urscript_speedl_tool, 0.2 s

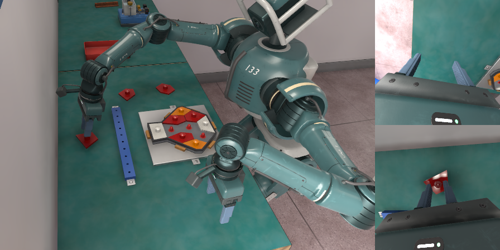R -272 715 793, -20 97 -11, -45 0 89, 28. L 129 652 482, 0 100 0, -30 0 95, 80. Base. Camera 762, 5 64 76, 100 -8 0

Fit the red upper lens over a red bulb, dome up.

speedl(in_tool([-0.015, 0.003, 0.058, 0.00, 0.00, 0.00]), a=5) # right
rq_move(189) # right
speedl(in_tool([0.000, 0.000, 0.000, 0.00, 0.00, 0.00]), a=5) # left
rq_move(71) # left
set_base([0.000, 0.000, 0.00])
